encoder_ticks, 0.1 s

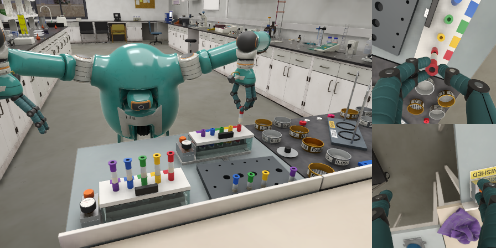R joints 117 76 -66 82 101 -107 -55, 553 -316 237, 1 0 -100, 0 100 0, 126, tips 0 -75 146, 12 74 147, -12 74 147. L joints 110 116 -68 125 -67 95 -115, 357 390 193, 0 1 -100, -88 -47 -1, 10, tips 0 14 146, 12 -13 147, -12 -14 147. Torso joints 390. Camera 1217 45 527, -90 14 -41, 15 99 1
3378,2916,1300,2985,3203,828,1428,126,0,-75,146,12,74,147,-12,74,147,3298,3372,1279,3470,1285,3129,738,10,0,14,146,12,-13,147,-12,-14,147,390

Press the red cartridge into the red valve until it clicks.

3380,2916,1301,2985,3203,827,1428,126,0,-75,146,12,74,147,-12,74,147,3323,3370,1257,3470,1284,3134,740,0,0,5,142,12,-7,144,-12,-8,145,389
